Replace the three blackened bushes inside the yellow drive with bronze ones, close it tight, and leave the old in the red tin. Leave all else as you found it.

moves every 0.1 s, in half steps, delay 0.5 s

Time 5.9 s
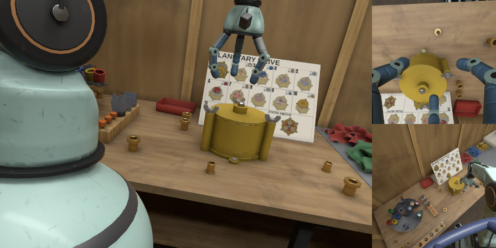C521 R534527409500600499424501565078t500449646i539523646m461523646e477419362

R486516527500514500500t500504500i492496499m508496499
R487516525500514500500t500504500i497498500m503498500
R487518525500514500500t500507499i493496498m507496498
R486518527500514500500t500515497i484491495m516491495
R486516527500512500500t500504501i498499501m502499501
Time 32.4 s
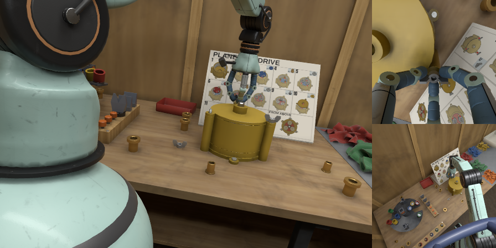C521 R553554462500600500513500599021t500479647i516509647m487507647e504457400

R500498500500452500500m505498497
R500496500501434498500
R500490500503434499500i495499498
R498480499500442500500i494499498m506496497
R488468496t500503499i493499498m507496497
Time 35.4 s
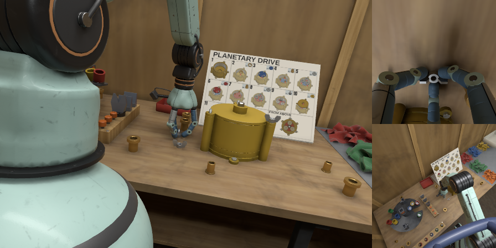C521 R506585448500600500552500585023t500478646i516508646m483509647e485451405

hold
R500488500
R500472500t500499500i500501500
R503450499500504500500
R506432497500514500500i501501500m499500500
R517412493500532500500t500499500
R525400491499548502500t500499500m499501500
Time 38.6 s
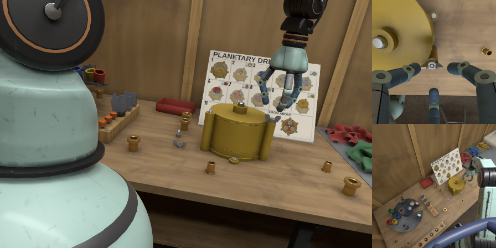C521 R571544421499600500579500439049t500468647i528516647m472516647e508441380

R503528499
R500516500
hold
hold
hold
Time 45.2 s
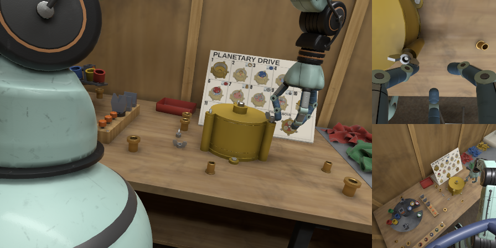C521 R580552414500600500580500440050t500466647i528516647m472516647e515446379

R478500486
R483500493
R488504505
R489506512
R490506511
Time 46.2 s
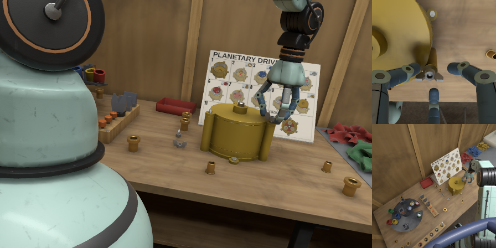C521 R571553422500600500579500439049t500467646i528516647m472516647e510444382

R499502502
Rt500504500i495497500
Rt500504500i495497500m505497500
Rt500504500i495497500m505497500
Rt500504500i495497500m505497500
Rt500504501i495497500m505497500
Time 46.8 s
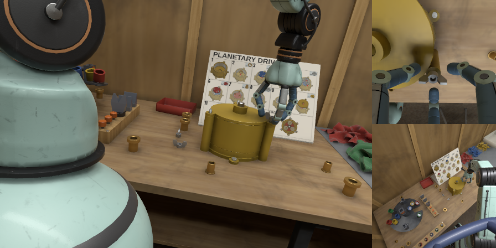C521 R570554422500600500579500439045t500469646i527515647m474515647e510444382

Rt500504501i495497500m505497500
Rt500505500i495497500m505497500
Rt500506500i495497500m505497500
Rt500506500i495497500m505497500
Rt500506499i495497499m501500499
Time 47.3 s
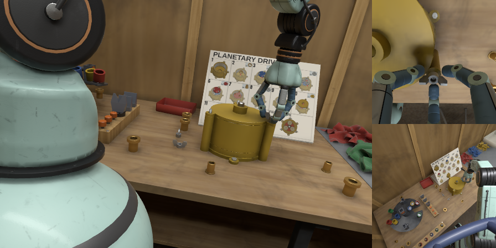C521 R570554423500600500579500439030t500475646i519511647m481511647e510444382

Rt500506500
Rt500506499i499500499
Rt500502499i496498498m506496498
Rt500504497i491495495m511493495
R501500498500498500500t500504497
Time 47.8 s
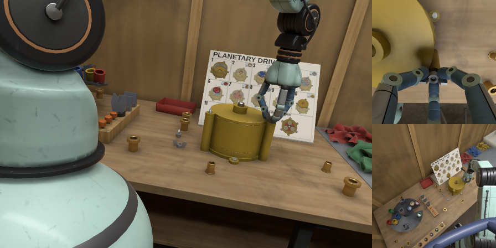C521 R570554422500600500579500439016t500482647i513507647m486508648e510444382

R500500500500488500500i493496496m508495496
R500500500500474500500t500504498i495498498m507496497
R500498500500458500500
R500498500500450500500
R500498500500454500500i494498497
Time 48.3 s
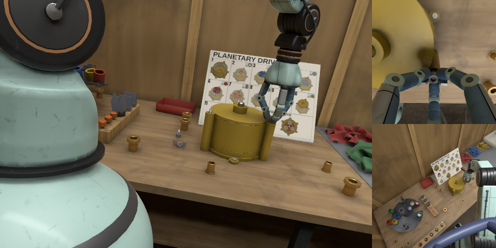C521 R570554423500600500580500439013t500485647i511506647m486508647e510444382

R500498500500460500500
R500492500500460500500
R502482501500462500500i494498498
R509470505500482500500
R518464509500508500500
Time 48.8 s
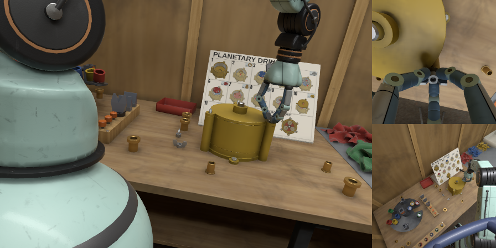C521 R570554422500600500595500468014t500485647i512506647m486508647e510444382

R536480517500538500500
R551504522500560500500
R556536523500572500500
R549560519500580500500t500505498i493498496m508495496
R537576515500582500500i492497496m509495496
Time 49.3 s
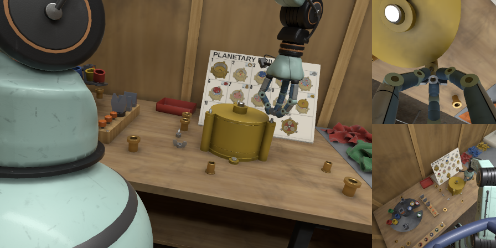C521 R571549423500600500600500494014t500485647i511506647m486508647e509443382

R529582513498580499500
R519572508498560499500
R511560506501538498500
R507552504501520498500
R504550502
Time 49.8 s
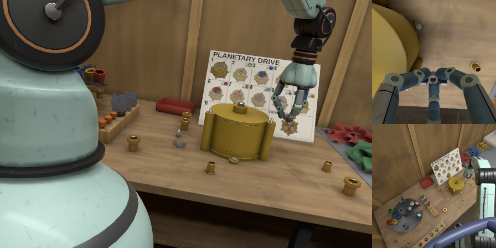C521 R583556428500600500578500438013t500485647i511506647m486508647e518454385

R503552499
R500548500
R500540500
R500532500t500504498i495498498m507496497
R500518500t500501499i498499499m502499499
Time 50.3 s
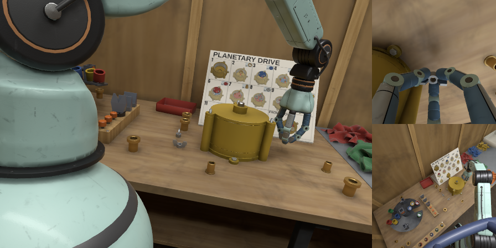C521 R587574430500600499547500412013t500485647i511506647m486508647e525467389

Rt500499500i501501500m499501500
Rt500497500i503502500m497502500
Rt500495500i504503500m495503500
Rt500486500i514509500m488507500
Rt500485500i515510500m487507500
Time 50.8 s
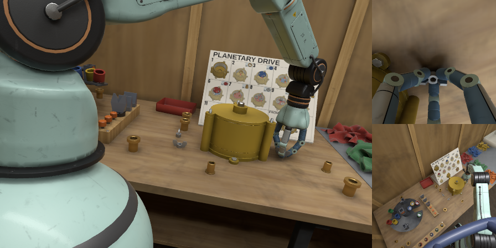C521 R588584430500600499547500412013t500485647i511506647m486508647e527475391

Rt500487500i515509500m488507500
Rt500492500i511506500m492505500
Rt500499500i504502500m498502500
Rt500504499i496497499m505497499
Rt500508499i490494499m509495498
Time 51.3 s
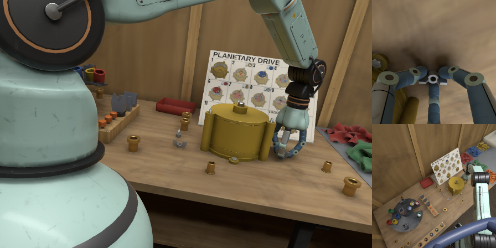C521 R588585430500600500547500412030t500475646i518510646m480512646e527475391

Rm509495498
Rt500504499i494497499
Rt500504499i496498499m504497499
Rt500499501i504503502m496502502
Ri505503502
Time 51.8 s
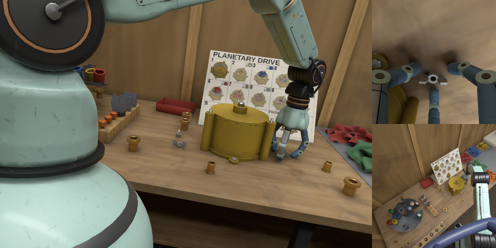C521 R588585430500600499548500412046t500468646i527515646m474515646e527475391

R500498500m495503502
R500488500t500498501i504502501m497502501
R500472500i504502501
R500450500t500498500i502501500m498501500
R500430500t500498500i502501500m498501500
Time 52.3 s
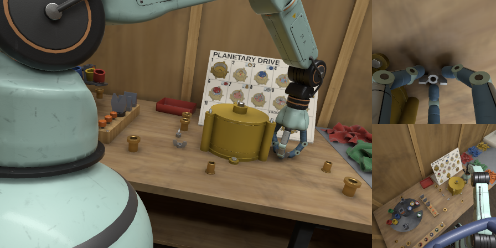C521 R588585430500600499548500412033t500474645i520512645m480512645e527475391

R496420500
R492416503t500498500i502501500m498501500
R481402506t500498500m498501500
R469396508t500497500i503501500m497502500
R444408511i502501500
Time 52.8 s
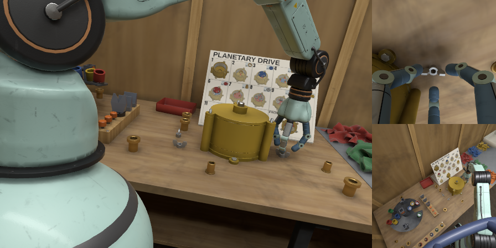C521 R587577430500600500548500412042t500471647i525515647m475514647e526471390

R419430516t500497500i503502500m497502500
R398462521m498501500
R386486524t500497500m498501500
R393504523i501501500
R411514519t500499500
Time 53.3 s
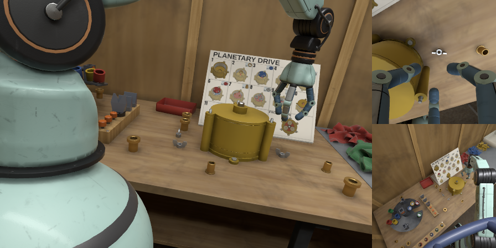C521 R582551432501600500547500412048t500468647i528516647m472516647e518456387

R447530511
R480544503t500505500i496497500m505497500
R496544500
R500532500t500505500i496497500
R500518500t500505500i495498500m505497500
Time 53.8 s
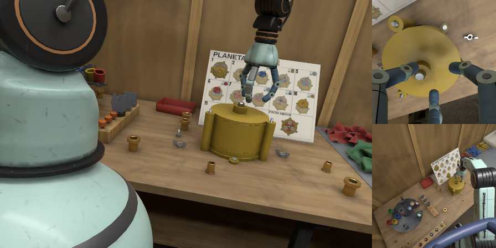C521 R555545437501600500547499412055t500464647i531518647m469518647e501440386

Rt500505500i495498500m505497500
Rt500505500i495498500
Rt500505500i496497500m500500499
Rt500501499i499499499m502499499
Rt500510496i488493494m515492494
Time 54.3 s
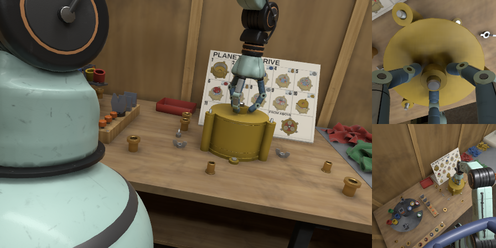C521 R550555438500600500548500412045t500469647i527515647m474515647e500442388

Rt500518492i478487488m524486488
Rt500519492i478487488m525485487
Rm523486488
Rt500520490i475487486m526484485
Rt500524488i471484482m530482481
R500490500t500525488i470484481m531481480
R500480500t500524488
R500464500
R501454498
R505446496
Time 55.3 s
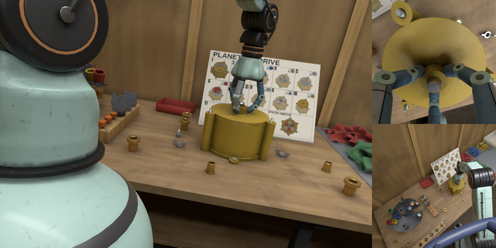C521 R550555438500600500548500412035t500475646i522512646m478513646e500442389

R510448489
R519462472
R531476453
R544488437
R552494426
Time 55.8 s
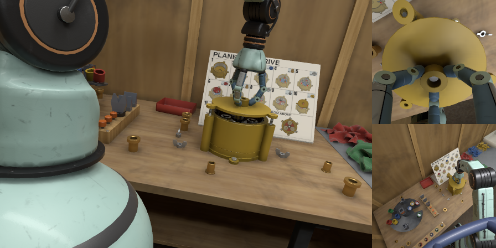C521 R550548438500600500548500412034t500475646i521513646m477513646e499440387

R556498419
R554500418
R553502420
R555506421
R554512422
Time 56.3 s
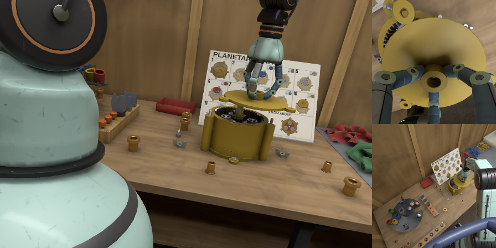C521 R558541426500600500548500412034t500475646i521513646m477513646e499435381

R551518425
R541524440
R529530457
R517538475
R509542487
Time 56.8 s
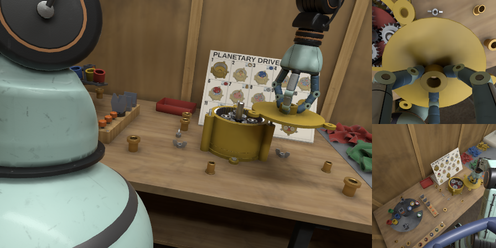C521 R573543405500600500548500412034t500475646i521513646m477513646e507435373

R502544492
R500544496
R498544499
R497544501
R500544500
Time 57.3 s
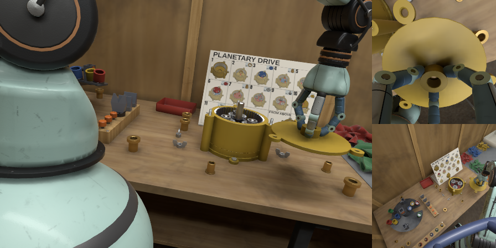C521 R582552392499600499548500412034t500475646i521513646m477513646e515439369

R500546500
R500544500
R498544499
R498544499
R497542501
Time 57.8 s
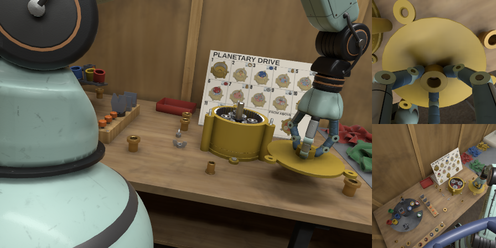C521 R582565392500600499548500412034t500475646i521513646m477513646e520445371

R500530500
R500522500t500519492i477487488m525486487
R500510500t500507498i492495497m509495497
R498502499t500499500i501500500m499500500
Rt500497500i503501500m498501500
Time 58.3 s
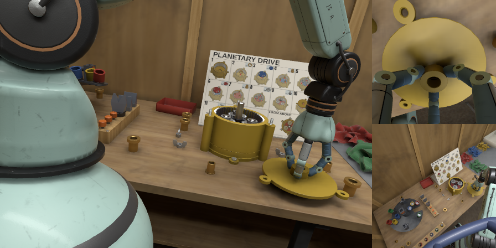C521 R582578392500600499548500412034t500475646i521513646m477513646e525453373

Rt500495500i504502500m496502500
R500500500t500491500i508505500m492505500
Rm493504500
Ri505503500m496503500
Rt500499500
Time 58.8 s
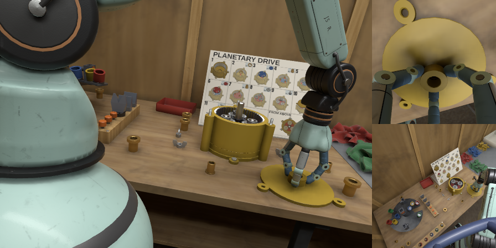C521 R582583392500600499548500412038t500473646i523514646m476514647e528456374

hold
hold
hold
R500488500m501500500
R499472502i500499500m501499500
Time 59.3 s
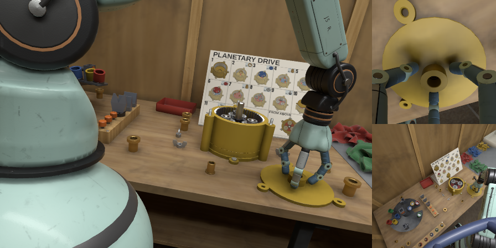C521 R582583392500600499548500412056t500464646i531518646m469518647e528456374

R493448510t500504499i495497499m506496498
R484432521t500503500i497498500m503498500
R473416542t500504499i495497499m506497498
R462410559t500502501i499499501m501500501
R455406569t500503499i496498499m504498499
R452408570t500502501i499499501m501499501
R448418574t500503499i495497499m504497499
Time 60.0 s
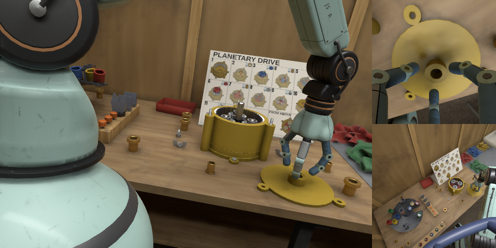C521 R581575393500600500548500412051t500466646i529517646m472516646e525452374

R442434585t500503501i498499501m501499501
R437462594t500503499i495497499m504497499
R433484598t500502501i499500501m501500501
R438500587t500503499i495497498m505497498
R449506575t500499500i501500500m499501500
